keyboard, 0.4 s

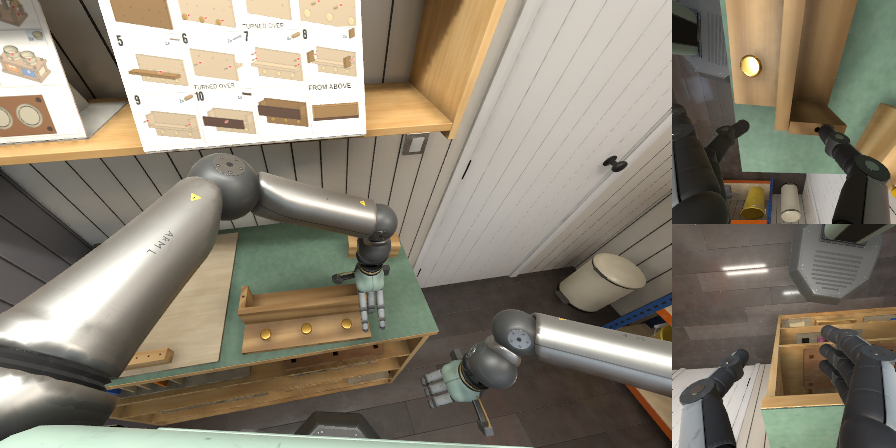R 286 743 117, 0 100 -1, -99 -1 -16, 83, tips 0 -51 145, 23 50 147, 0 49 147, -23 50 147. L 84 665 342, 0 100 2, -14 -2 99, 81, tips 0 50 144, 23 -103 129, 0 -48 147, -23 -103 129. Base. Head 2 47. Camera 1643, 0 73 68, 100 0 0

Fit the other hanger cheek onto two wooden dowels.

L> f3 x1 thumb 0 -1 1
